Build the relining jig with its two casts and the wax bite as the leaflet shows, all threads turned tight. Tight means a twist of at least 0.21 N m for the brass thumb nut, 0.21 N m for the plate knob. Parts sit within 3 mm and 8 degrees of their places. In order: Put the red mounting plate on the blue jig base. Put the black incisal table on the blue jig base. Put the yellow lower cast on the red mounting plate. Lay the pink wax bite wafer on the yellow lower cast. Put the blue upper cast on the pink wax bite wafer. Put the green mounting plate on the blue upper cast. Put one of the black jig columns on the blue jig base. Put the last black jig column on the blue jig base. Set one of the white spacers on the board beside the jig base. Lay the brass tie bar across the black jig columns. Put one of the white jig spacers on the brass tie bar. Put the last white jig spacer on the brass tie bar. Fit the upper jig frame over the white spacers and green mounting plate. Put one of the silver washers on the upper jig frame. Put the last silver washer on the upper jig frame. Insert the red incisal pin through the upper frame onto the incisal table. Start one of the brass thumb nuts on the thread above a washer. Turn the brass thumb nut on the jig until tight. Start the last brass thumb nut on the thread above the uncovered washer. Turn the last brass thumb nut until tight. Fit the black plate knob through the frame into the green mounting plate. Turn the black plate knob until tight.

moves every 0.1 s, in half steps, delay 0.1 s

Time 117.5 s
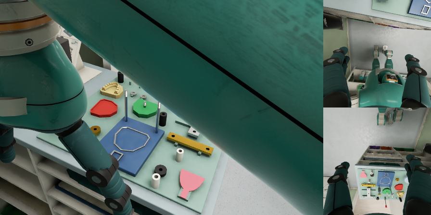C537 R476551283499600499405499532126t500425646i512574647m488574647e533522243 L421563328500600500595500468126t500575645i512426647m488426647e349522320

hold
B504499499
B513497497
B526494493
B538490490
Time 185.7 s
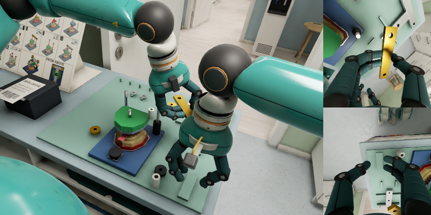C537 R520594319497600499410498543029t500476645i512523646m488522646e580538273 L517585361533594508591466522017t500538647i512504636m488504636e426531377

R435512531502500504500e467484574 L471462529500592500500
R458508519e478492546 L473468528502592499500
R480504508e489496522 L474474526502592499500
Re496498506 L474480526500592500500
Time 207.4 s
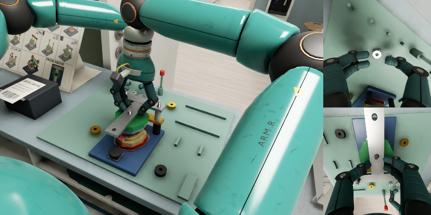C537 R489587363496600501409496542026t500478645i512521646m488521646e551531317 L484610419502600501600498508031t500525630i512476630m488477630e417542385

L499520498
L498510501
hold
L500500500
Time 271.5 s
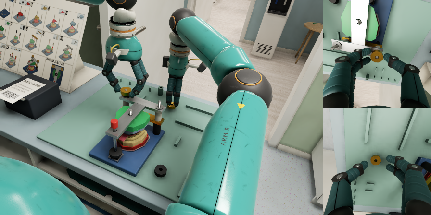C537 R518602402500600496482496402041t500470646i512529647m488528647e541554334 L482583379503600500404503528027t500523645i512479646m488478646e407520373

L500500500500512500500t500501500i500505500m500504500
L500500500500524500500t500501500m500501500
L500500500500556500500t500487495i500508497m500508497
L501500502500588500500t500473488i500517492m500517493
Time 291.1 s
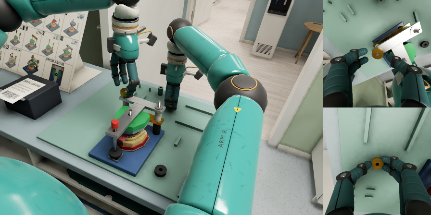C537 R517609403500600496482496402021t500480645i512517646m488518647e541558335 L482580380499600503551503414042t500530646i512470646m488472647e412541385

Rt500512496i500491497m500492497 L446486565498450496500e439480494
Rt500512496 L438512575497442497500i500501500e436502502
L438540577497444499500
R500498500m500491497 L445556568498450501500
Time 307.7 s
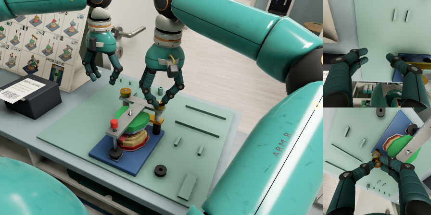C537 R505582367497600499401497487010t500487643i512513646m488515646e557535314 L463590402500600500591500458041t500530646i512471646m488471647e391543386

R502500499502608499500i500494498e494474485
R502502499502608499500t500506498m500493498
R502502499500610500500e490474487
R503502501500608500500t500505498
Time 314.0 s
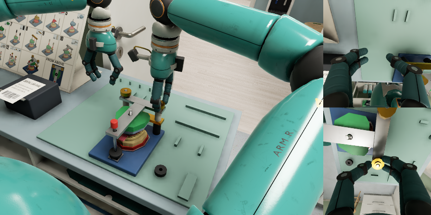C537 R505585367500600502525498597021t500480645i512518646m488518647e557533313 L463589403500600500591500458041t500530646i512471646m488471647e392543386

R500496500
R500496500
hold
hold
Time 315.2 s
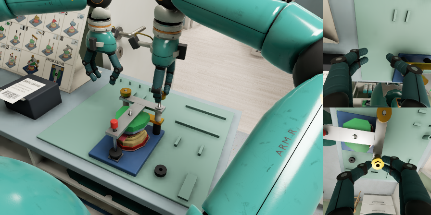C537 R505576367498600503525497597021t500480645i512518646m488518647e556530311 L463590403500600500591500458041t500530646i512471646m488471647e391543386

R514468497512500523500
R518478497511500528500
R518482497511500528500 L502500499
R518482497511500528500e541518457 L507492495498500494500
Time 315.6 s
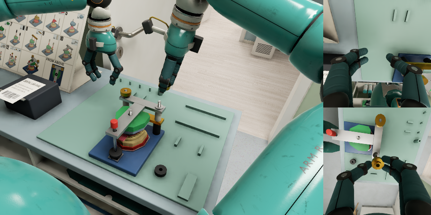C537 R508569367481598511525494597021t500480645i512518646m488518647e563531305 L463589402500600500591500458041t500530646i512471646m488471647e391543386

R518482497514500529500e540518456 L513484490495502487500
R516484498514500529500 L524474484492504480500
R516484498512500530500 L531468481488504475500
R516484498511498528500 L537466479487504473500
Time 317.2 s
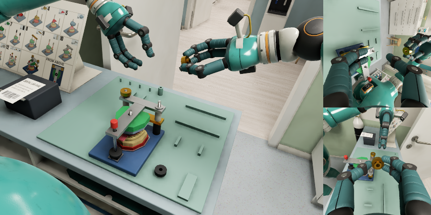C537 R520553365417540539535483592021t500480645i512518646m488518647e585552274 L493562384568567469556426462041t500530646i512471646m488471647e386550387

R514484497512500530500e512546487 L538464476489502468500
R514486498513500527500e513562495 L539466478489502468500
R513486499513498527500e510574503 L539466478489502468500e502512504
R514486498514500529500e507580506 L540466475489502468500e515526509
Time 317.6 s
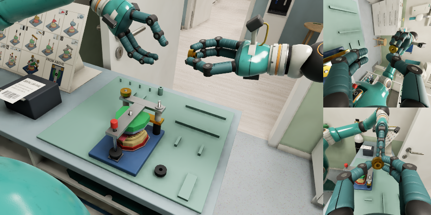C537 R523549365411518542539482590021t500480645i512518646m488518647e588563271 L502553379581547464536413468041t500530646i512471646m488471647e386553388

R514486498512500530500e503582507 L540468475490502470500
R514486498511500528500e499576509 L539468478490502470500
R513486499513500527500e497568508 L536466477490502470500
R508490499511500521500e495556509 L529476482493500477500
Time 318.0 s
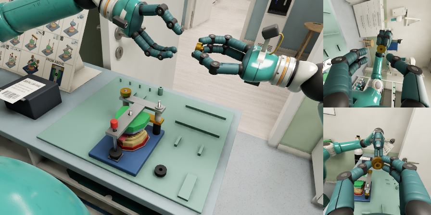C537 R526546364410495543543482589021t500480645i512518646m488518647e589579272 L510546374588525460515405474041t500530646i512471646m488471647e390559390

R506492500507500517500e494542511 L519482488495500483500
R504494498 L509490494
hold
hold
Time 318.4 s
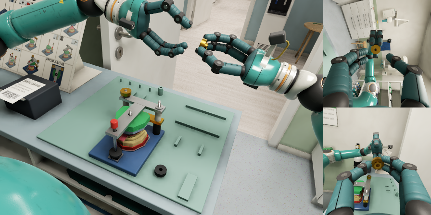C537 R527544364411485542544483588021t500480645i512518646m488518647e588588274 L514542371590514459505403477041t500530646i512471646m488471647e393563391

hold
L509504496501498502500t500504500i500496500m500496500
L517504493502496504500
L520504490504496505500
L520506490504496505500t500502500m500498500
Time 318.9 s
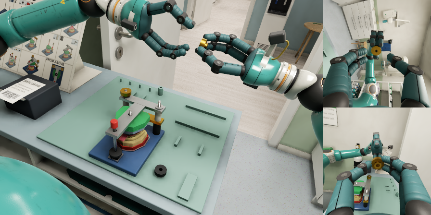C537 R527544364411485542544483588021t500480645i512518646m488518647e588588274 L516543371591515460506403477047t500532646i512469646m488469647e394562391

L519506492
L517504493501498502500
L515502494
R500500500502500499500 L515502494
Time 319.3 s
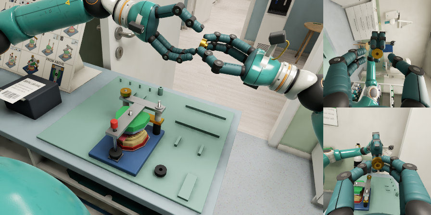C537 R527544364411485542544483588021t500480645i512518646m488518647e588588274 L520544369591518463509404475050t500534645i512467646m488467647e397559391

L515504494
Ri500491497m500489495 L513502495
L507502497
hold
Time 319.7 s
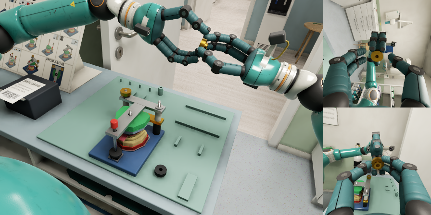C537 R527544364411485542544482588020t500480645i512518646m488518647e588588274 L523544368591518463509404475050t500534645i512467646m488467647e399558391

hold
hold
Lt500490500m500507500
hold
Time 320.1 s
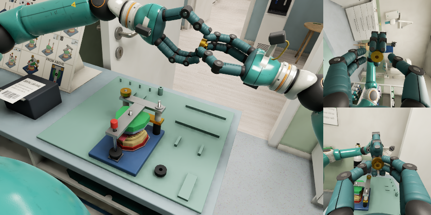C537 R527544364411485542544482588020t500480645i512518646m488518646e588588274 L523545368591518463509404475049t500534645i512467646m488467647e400558391

Lt500490500m500507500
Lt500494500m500507500
Lt500496500m500507500
Lt500497500m500507500
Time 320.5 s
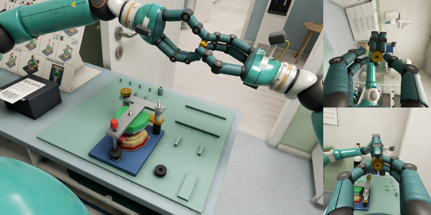C537 R527544364411485542544482588020t500480645i512518646m488518646e588588274 L523545368591518463509404475034t500523646i512467646m488476647e400558391

Lt500495499
R500498500 Lt500495499
Lt500494499m500503500
Lm500504499
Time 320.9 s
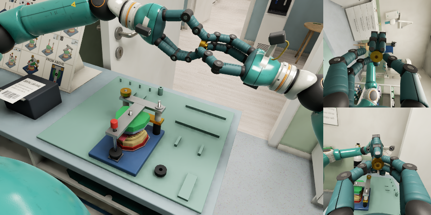C537 R527544364411485542544482588020t500480645i512518646m488518646e588588274 L523544368591518463509404475030t500521646i512467646m488480647e400558391

Lt500495498m500506498
Lm500507498
Rm500505500 Lt500495497m500508497
hold
Ri500490497m500504499
Rt500511496m500504499
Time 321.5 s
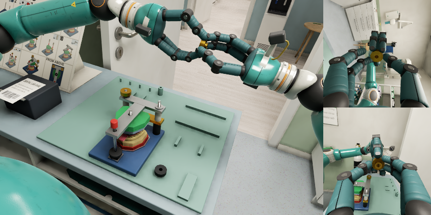C537 R527544364410485542544482588021t500482645i512519647m488522646e588588274 L523545368591518463509404475029t500521645i512467646m488482646e400558391

Rt500508497i499488496m500504499 Lt500501501m500499501
Rm500505499 Lt500502502m500497502
Rt500506498i499488496m500506500 Lt500502503m500496502
Lt500501501m500497501
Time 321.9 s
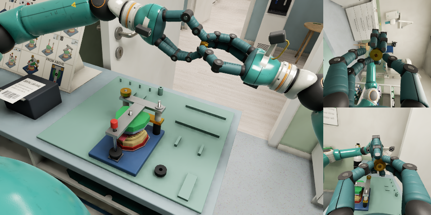C537 R527544364411485542544482588021t500485644i512518647m488528645e588588274 L523545368591518463509404475029t500521645i512467646m488482647e400558391

Lt500499500m500500499
Lt500499499m500502499
Lt500499499
hold
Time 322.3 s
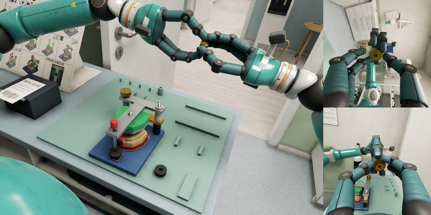C537 R527544364411485542544482588023t500485644i512518647m488532645e588588274 L523545368591518463509404475030t500521646i512467646m488481647e400558391

hold
Li500507500m500502499
Li500506501m500503499
Li500506501m500504499
Li500506501
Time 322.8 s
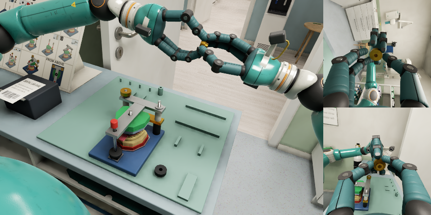C537 R527544364411485542544482588023t500485644i512518647m488532645e588588274 L523545368591518463509404475027t500521646i512472647m488482647e400558391

Li500507500m500503499
Li500508500
Li500507499m500502499
Li500509499m500501500
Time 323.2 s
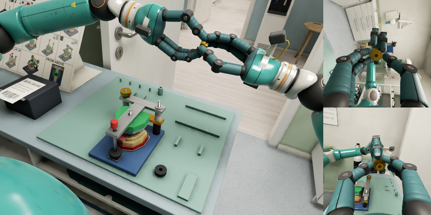C537 R527544364411485542544482588023t500485644i512518647m488532645e588588274 L523545368591518463509404475023t500521646i512479648m488483646e400558391

L500498500i500510497m500499500
Lt500499499i500511497
Li500511497m500498501
Lt500498498i500511496
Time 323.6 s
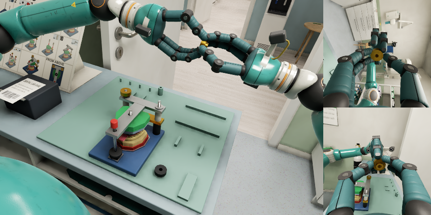C537 R527544364411485542544482588023t500485644i512518647m488532645e588588274 L523545368591519463509404475023t500522646i512481647m488482646e400558391

Lt500497498i500511496
hold
hold
L499496498
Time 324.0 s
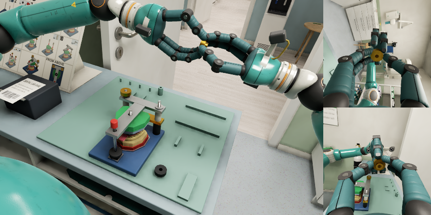C537 R527544364411485542544482588023t500484644i512518647m488532645e588588274 L523545368591519463509404475023t500521644i512482647m488481647e400558391

hold
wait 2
Lt500503501i500501499m500507499
hold
Lt500501501m500501500
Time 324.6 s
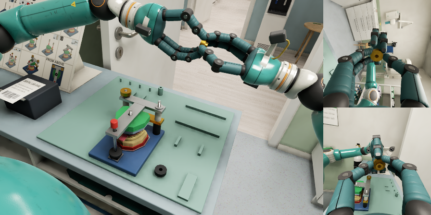C537 R527544364410485542544482588023t500484644i512518647m488532645e588588274 L523544368591519463509404475023t500521645i512481647m488482647e400558391

Lt500494499i500508498m500505498
Lt500488496i500512496m500510496
Lt500485494i500516495m500513494
Lt500492497i500511496m500509496
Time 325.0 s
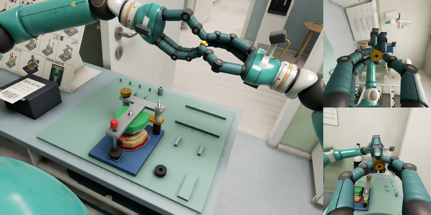C537 R527544364411485542544482588023t500484644i512518647m488532645e588588274 L523544368591518463509404475021t500520645i512481647m488484647e399558391

Lm500508497
hold
Li500511497
hold
hold
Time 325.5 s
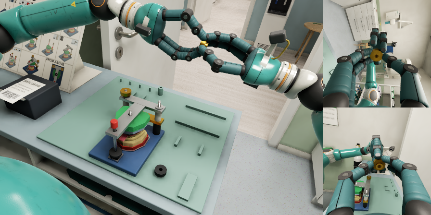C537 R527544364411485542544482588023t500484644i512518647m488532645e588588274 L523544368591518463509404475020t500519644i512481647m488484646e400558391

Rt500503499i500494498m500501500
Rt500501500i500499500m500499500
Rt500499500i500502500m500502500
Rt500498500i500503500m500503500
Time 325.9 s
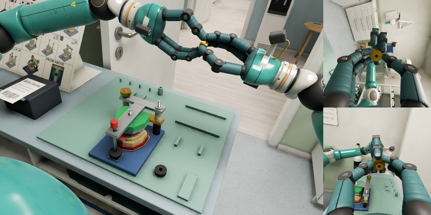C537 R527544364411485542544482588024t500483645i512518647m488532645e588588274 L523544368591518463509404475020t500519644i512481647m488484646e400558391

Rt500496500i500504500m500505500
Rt500487500i500512500m500508501
Rt500485500i500515499m500508501
Ri500510499m500504500
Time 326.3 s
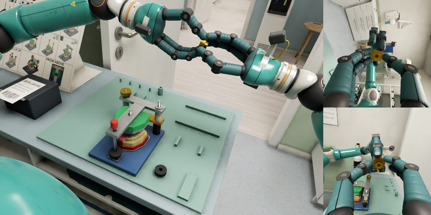C537 R527544364411485542544482588036t500478645i512524647m488537646e588588274 L523544367591518463509404475020t500520644i512482647m488484646e400558391

Rt500495500m500499500
Ri500500501m500496500
Rt500499501i500499501m500494501
Ri500499500m500494500
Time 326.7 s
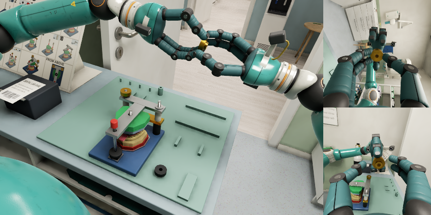C537 R527544364411485542544482588053t500467645i512534646m488539646e588588274 L523544367591518463509404475020t500520644i512482647m488485646e400558391

hold
hold
hold
hold
R509502496
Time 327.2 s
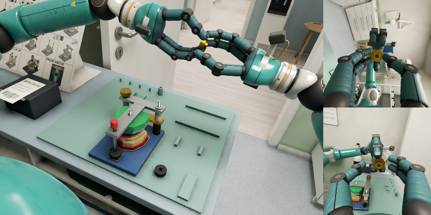C537 R527544364411485542544482588050t500466646i512533646m488534646e588588274 L523544368591518463509404475020t500520644i512482647m488485646e400558391

R525504488e499518492
R538506482e497526493
R542508481e496530491
R533506485e497522493
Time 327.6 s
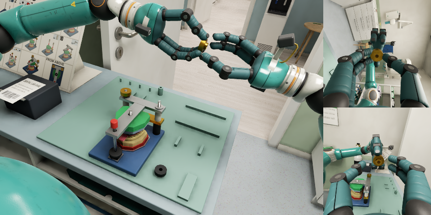C537 R532545362411485542544482588050t500466646i512533646m488534646e588591272 L523544368591518463509404475020t500520644i512482647m488485646e400558391

R517504493 Li500511496m500506498
hold
R498500501
hold
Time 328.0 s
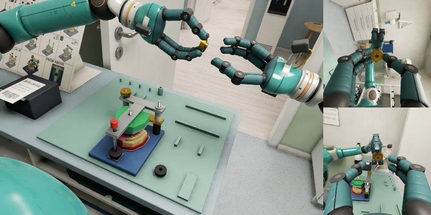C537 R536546360411485542544482588050t500466646i512533646m488534646e587594272 L523544367591518463509404475020t500520644i512482647m488484646e400558391

R499502498500500496500t500505499i500495500m500495500 L500502500496500506500
R503504497502500488500e498504505 L498504501486496514500
R506508493505502481500t500505500i500495500e496506512 L494508500475492528500
R506512493506502472500t500504500i500496500m500496500e498500512 L489512500463486541500
